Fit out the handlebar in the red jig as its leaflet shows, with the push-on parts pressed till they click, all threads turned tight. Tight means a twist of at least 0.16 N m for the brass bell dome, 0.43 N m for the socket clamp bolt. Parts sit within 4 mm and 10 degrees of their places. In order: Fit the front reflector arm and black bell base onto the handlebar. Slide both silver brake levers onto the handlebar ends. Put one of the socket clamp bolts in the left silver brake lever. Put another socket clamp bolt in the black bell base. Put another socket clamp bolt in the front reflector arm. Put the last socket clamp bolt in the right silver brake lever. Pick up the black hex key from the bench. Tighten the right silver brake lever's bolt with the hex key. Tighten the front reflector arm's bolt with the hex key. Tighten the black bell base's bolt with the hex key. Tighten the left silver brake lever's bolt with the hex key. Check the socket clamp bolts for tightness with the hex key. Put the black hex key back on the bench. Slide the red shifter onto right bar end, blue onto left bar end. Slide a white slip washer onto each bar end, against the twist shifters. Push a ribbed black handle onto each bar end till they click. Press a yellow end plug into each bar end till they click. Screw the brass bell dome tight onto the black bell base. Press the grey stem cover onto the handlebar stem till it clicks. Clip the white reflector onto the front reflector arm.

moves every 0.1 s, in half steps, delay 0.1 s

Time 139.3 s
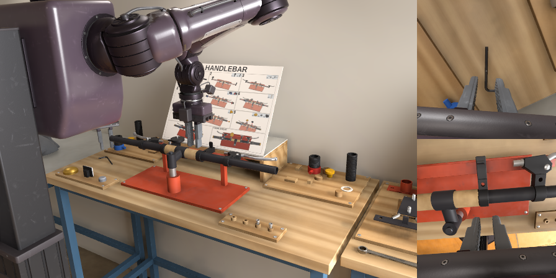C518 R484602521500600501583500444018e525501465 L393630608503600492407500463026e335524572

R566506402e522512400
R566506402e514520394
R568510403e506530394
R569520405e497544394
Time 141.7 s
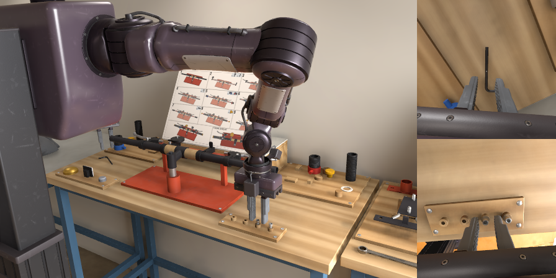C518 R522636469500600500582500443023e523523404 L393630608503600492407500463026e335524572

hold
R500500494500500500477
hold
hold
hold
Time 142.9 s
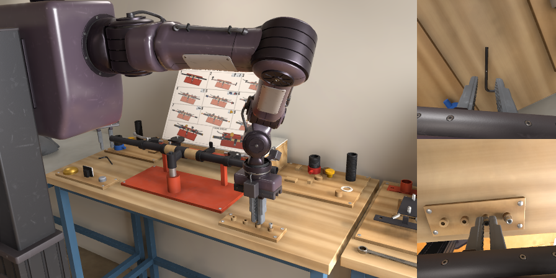C518 R522636469500600500583500444008e523523404 L393630608503600492407500463026e335524572

R499476496
R497456497
R496438504
R487424521
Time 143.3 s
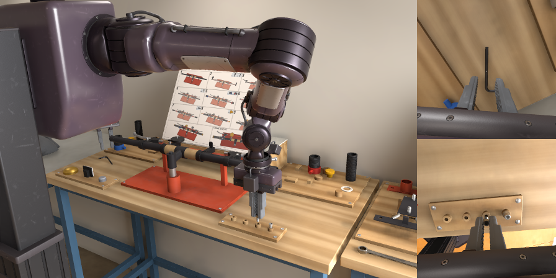C518 R522629469500600500583500444008e521523400 L393630608503600492407500463026e335524572

R480414542
R472414558
R467422569
R458442580
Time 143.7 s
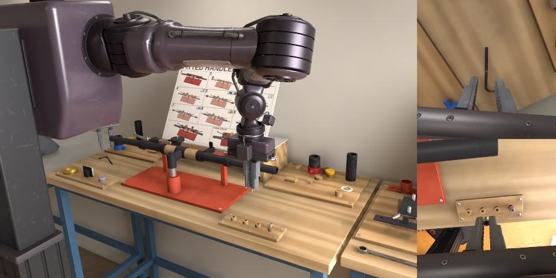C518 R518610480500600500582500443008e526520408 L393630608503600492407500463026e335524572

R451462587
R445478593e529458653
R444486594e514448654
R445486595e498452650
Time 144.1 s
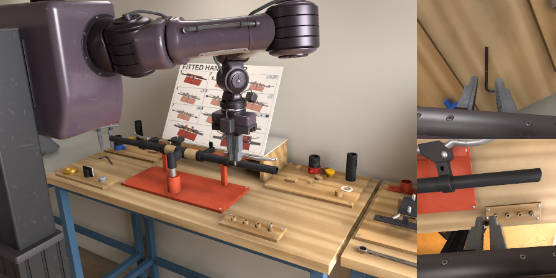C518 R508602500500600500583500444008e531511435 L393630608503600492407500463026e335524572

R447488594e486470643
R447488591e471468637
R449490586e463474625
R457494576e462490607
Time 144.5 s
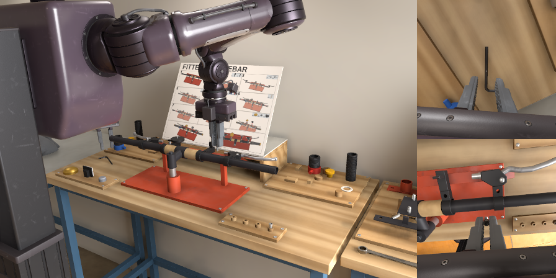C518 R496600521500600499582499443008e527503460 L393630608503600492407500463026e335524572

R462504562
R475520538
R487532518
R496530504
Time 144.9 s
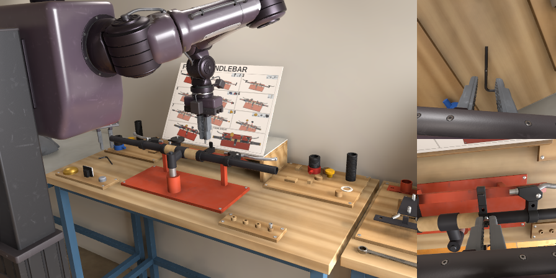C518 R490602534500600499583500444008e523504472 L393630609503600492407500463026e335524572

R500522497
hold
hold
hold
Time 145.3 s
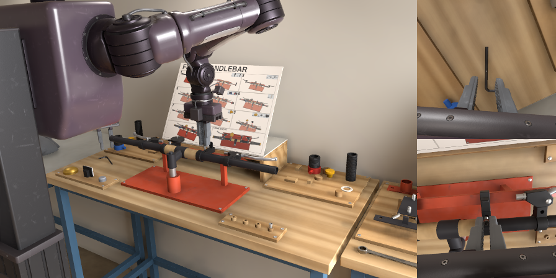C518 R490605535500600500583500444008e523506473 L393630608503600492407500463026e335524572

R500506494
R500512494
R500514494
R499510496
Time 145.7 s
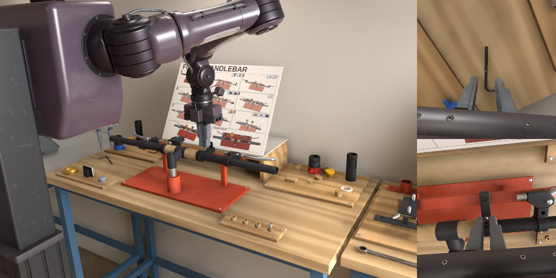C518 R490607535500600500583500444008e523507473 L393630608503600492407500463026e335524572

R499506496
hold
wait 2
R500504494
R499508496
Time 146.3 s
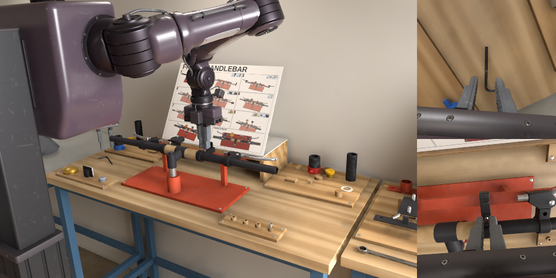C518 R489608535500600500583500444008e523507473 L393630608503600492407500463026e335524572

R499510496
R499508496500500500510
hold
R500504494
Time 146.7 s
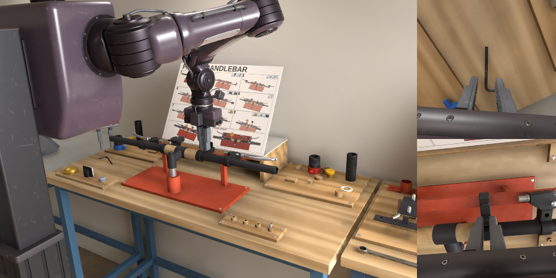C518 R489609535500600500583500444008e523508474 L393630608503600492407500463026e335524572

hold
hold
hold
hold
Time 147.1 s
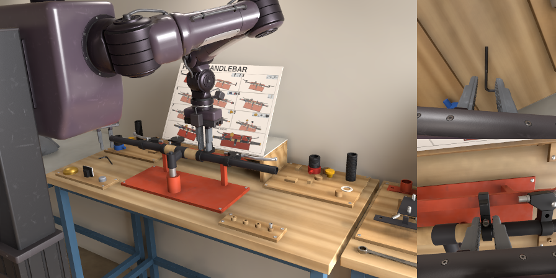C518 R490609535500600500583500444018e523508474 L393630608503600492407500463026e335524572

hold
R499490496
R500478494
R503464486
R507458470
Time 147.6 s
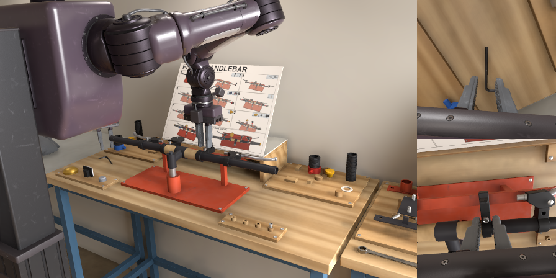C518 R490605534500600500583500444018e523506472 L393630609503600492407500463026e335524572

R516474448
R526494427e519496454
R534506406
R538510393
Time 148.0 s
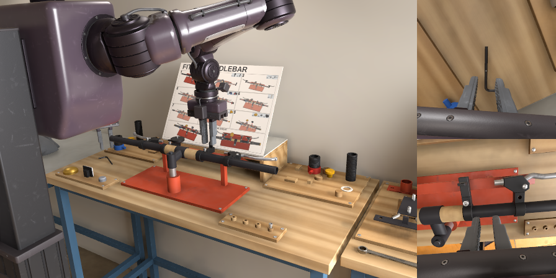C518 R494601522500600500583500444018e527504462 L393630608503600492407500463026e335524572

R541510387
R542510386
R544512390
R549518393499500499505
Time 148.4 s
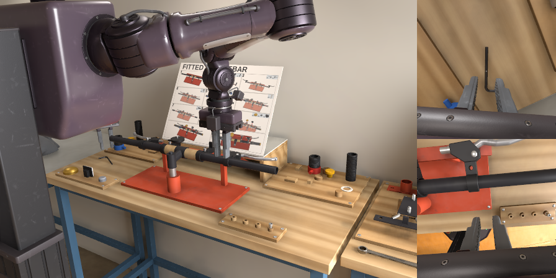C518 R504604496500600500583500444018e531510428 L393630608503600492407500463026e335524572

R559526400
R568536409
R569546416
R566552424500500500500
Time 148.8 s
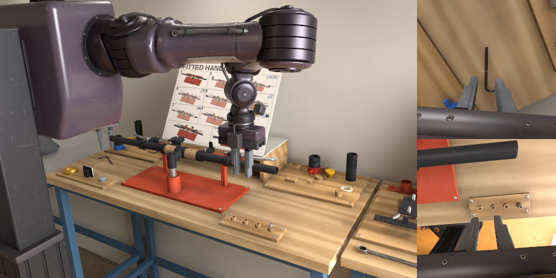C518 R518611476500600500583500444023e522521402 L393630608503600492407500463026e335524572

R555556438
R542556451
R530550465
R520542475
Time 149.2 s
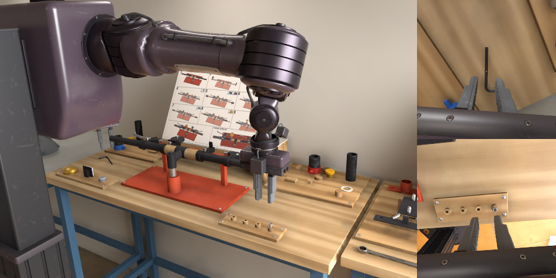C518 R528623466500600500583500444023e517525394 L393630608503600492407500463026e335524572

R512530483
R504518490
R499508493
hold
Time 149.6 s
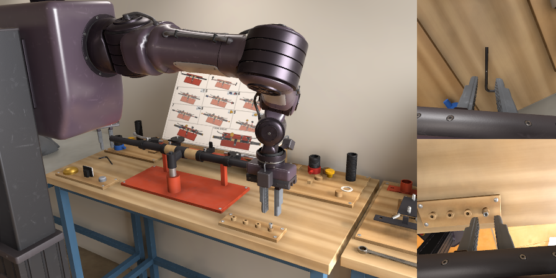C518 R530627464500600500583500444023e517525394 L393630608503600492407500463026e335524572

hold
hold
R499500496
hold
R497498497
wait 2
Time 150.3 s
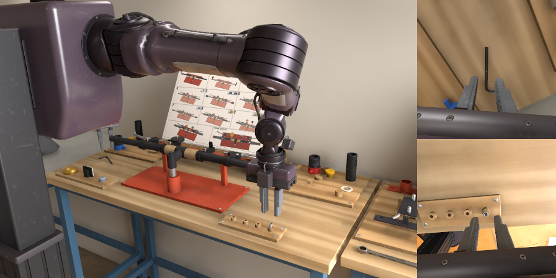C518 R530627464500600500583500444023e517525394 L393630608503600492407500463026e335524572

hold
R497512494 L497508494
R497522494 L497518494
R499532496 L497534494
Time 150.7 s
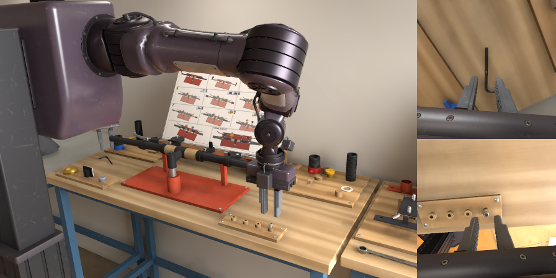C518 R530629464500600500583500444023e518525395 L393631608503600492407500463026e336525572

R499538496 L497544491
R499532496 L497544494
R499518496500500500477 L497536494
R497508494 L496524493
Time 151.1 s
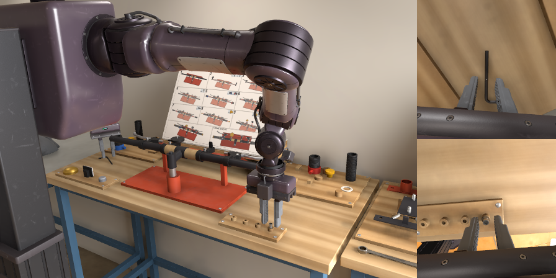C518 R530636464500600500583500444023e520524399 L393640607503600491407499463026e339529573

L496514493
L496508496
hold
hold
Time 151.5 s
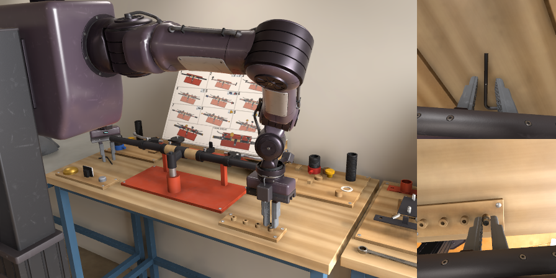C518 R530636464500600500583500444009e520524399 L393642607503600492407500463027e339530573

L496502499500500500473
hold
hold
hold
hold
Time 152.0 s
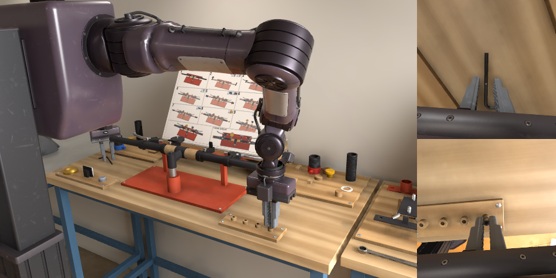C518 R530636464500600500583500444008e520524399 L393642607503600492407500463007e339530573

hold
hold
hold
R496490496 L496490496
R497476497 L497474497
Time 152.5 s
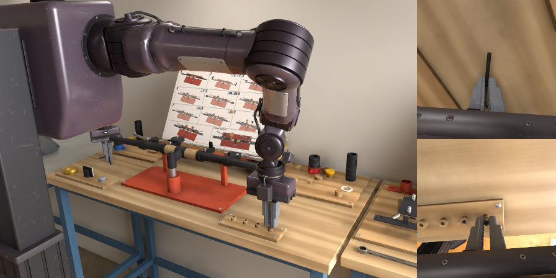C518 R530636464500600500583500444008e520524399 L393642607503600492407500463005e339530573

R497456497 L499450499501502499500
R496436501 L497432497503510497500
R491418520 L500426500509534492500
R485410539 L501432504514558483500
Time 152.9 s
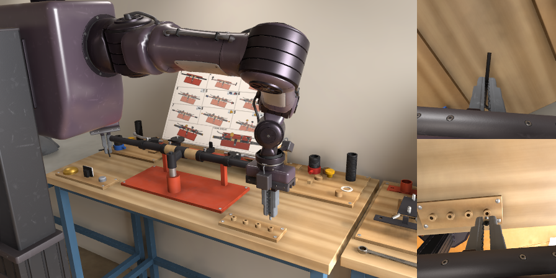C518 R529624465500600500583500444008e517524394 L394630607505600494405503470005e332524570

R481412558 L503442506519570479500
R475420569 L504450507519574479500e486480494
R469440583 L506454506520574480500
R462464593e556462635 L504452504520574480500
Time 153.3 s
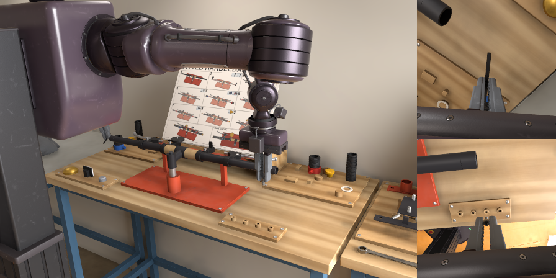C518 R525606479500600500583500444008e525519407 L395617609519598502404518523005e321520564

R458478600e546464645 L504452501520574478500
R455484600e531456652 L504452501520574478500
R459484598e517452646 L504450501521574479500
R462488593e503460640 L504450499520576480500
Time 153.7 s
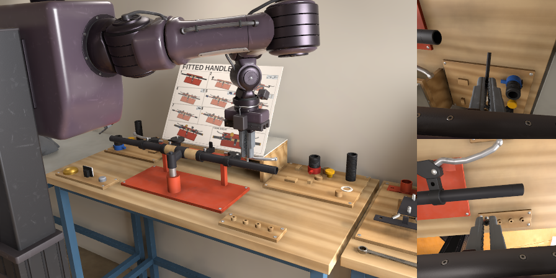C518 R517601501500600500583500444008e531511432 L397606610536593501436523573005e314519558

R464494580e493466624 L504450496520576480500
R471502565e486474609 L506450497519574479500
R483518542 L504450496520574478500
R491532520 L507450493520572478500
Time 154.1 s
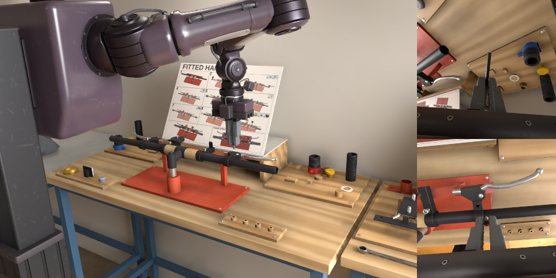C518 R510600517500600499583499444008e530505448 L398596611547588492483518597005e313518557

R497530503 L521450479520564472500
R500520497 L543454461517550463500
L566470439509520458500
L583484425499492456500
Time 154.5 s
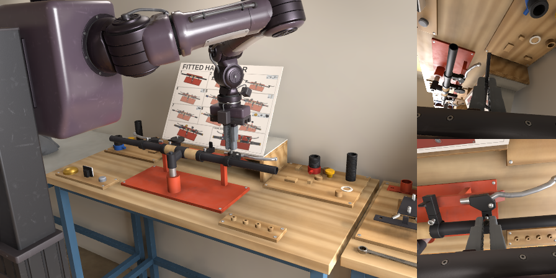C518 R509606521500600500583500444008e530507453 L405585606562576479533499594005e311519555

L589488416494478453500
L592488416492474452500
L593488418491474450500
L593488418491474450500
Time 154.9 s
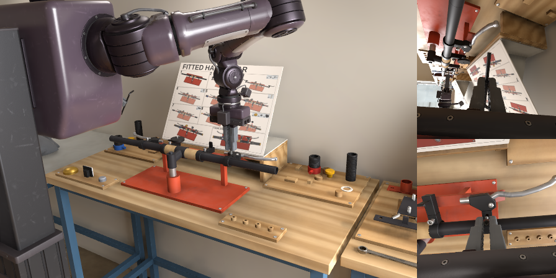C518 R509605521500600500583500444008e530507453 L425582588586550487518494598005e304522547

L590488418491474453500
L587490418491476456500e567524574
L584500418492480463500e589536589
R499502496 L583510419493484473500e612548592
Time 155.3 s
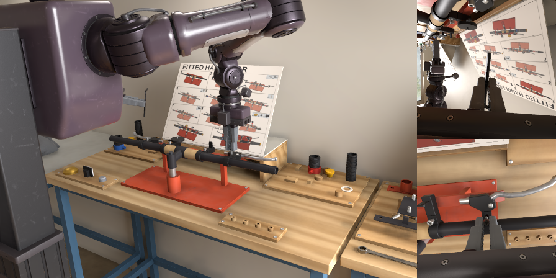C518 R509605521500600500583500444008e530507453 L445579571598518501499497600005e313526557

L582524418495490486500
L579532420
L572534427
L560528439
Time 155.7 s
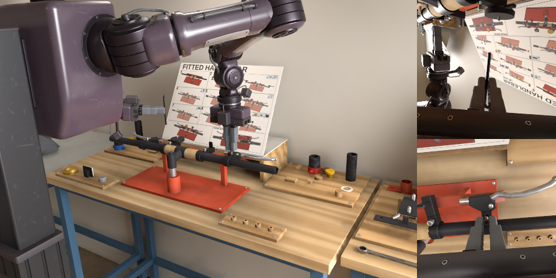C518 R509606521500600500583500444008e530507453 L461583557599509506494500600005e329535567

L546522450e582534521
L536516459
L523512472
L512510480
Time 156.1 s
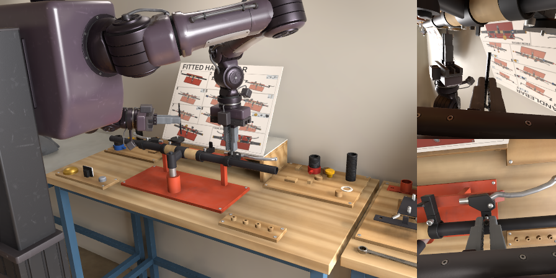C518 R509606521500600500583500444008e530507453 L473588545599509506493500600005e346546571

hold
L499502496
hold
hold
